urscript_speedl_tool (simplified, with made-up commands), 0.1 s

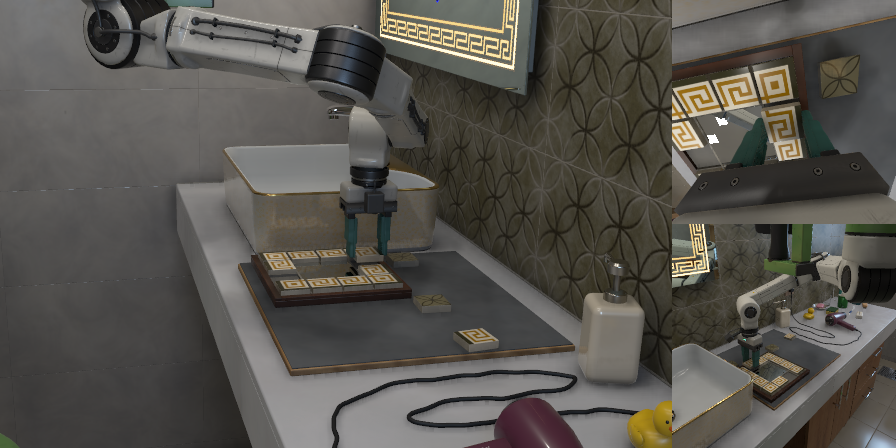R 69 490 1580, 0 100 1, 97 0 25, 49. Base. Camera 1349, 1 27 96, 100 -3 0

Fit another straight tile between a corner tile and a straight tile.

speedl(in_tool([0.000, 0.012, 0.047, 0.00, 0.00, 0.00]), a=5)
rq_move(148)
set_base([0.000, 0.000, 0.00])
